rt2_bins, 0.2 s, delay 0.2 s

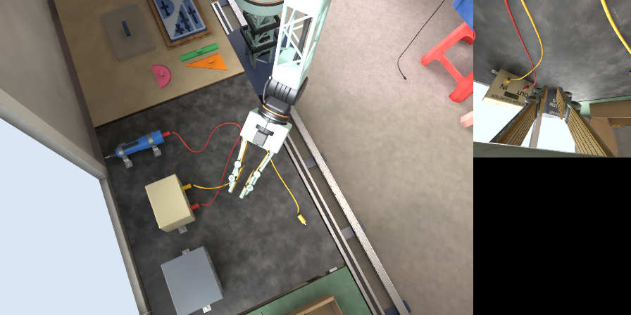R 793 -471 93, 47 -62 -63, 79 61 -2, 26. Camera 1004 -569 1045, -30 13 -94, 40 92 0

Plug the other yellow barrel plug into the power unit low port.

0 148 152 124 129 128 172 217
